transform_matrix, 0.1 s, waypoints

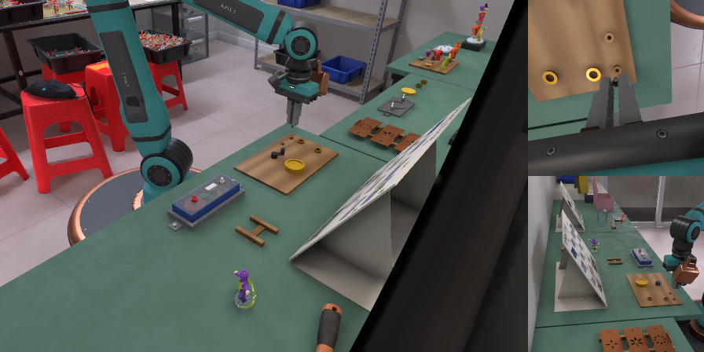R 444 72 71, 0 0 -100, -95 32 0, 8. Camera 668 -917 570, -24 79 -57, 94 33 6
matrix: -0.315 -0.949 0.004 0.444 -0.949 0.315 -0.001 0.072 0.000 -0.004 -1.000 0.071; gripper: 0.008

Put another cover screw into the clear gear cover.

matrix: -0.315 -0.949 0.003 0.424 -0.949 0.315 -0.002 0.006 0.001 -0.004 -1.000 0.107; gripper: 0.000
